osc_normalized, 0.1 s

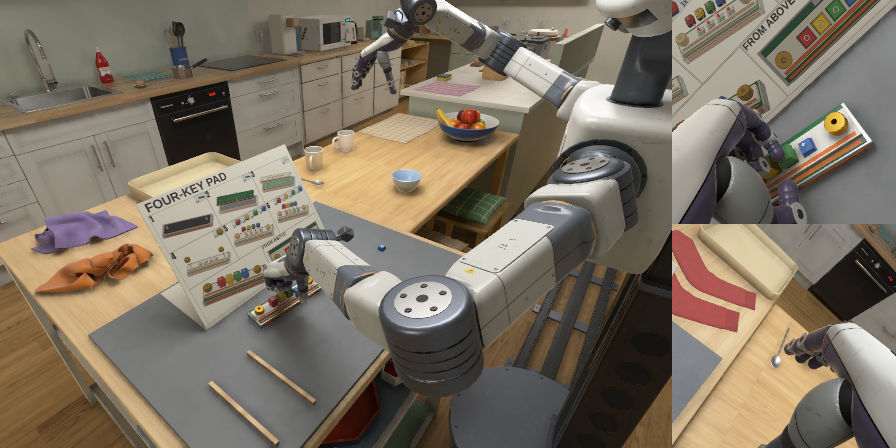R 614 -109 402, 0 0 -100, 100 0 0, 96, tips 15 -12 123, 21 106 124, 4 106 125, -13 107 122, -28 104 102. L 553 356 45, 2 -1 -100, -97 23 -2, 10, tips 18 -29 106, 17 -64 109, 6 -44 74, -10 -40 66, -22 -39 60. Base. Camera 99 828 633, 49 -70 -53, -83 -56 -3

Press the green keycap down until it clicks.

[0.000, 0.000, 0.000, 0.000, 0.000, 0.000, -1.00, 0.000, 0.000, 0.000, 0.000, 0.000, 0.000, 0.000, 0.000, 0.000, 0.000, 0.000, 0.000, 0.000, 0.000, 0.000, -0.022, -0.103, 0.037, -0.002, -0.001, 0.015, 0.62, 0.000, 0.000, 0.000, 0.001, -0.006, 0.000, 0.000, 0.000, 0.000, 0.000, 0.000, 0.000, 0.000, 0.000, 0.000, 0.000, 0.000, 0.000]
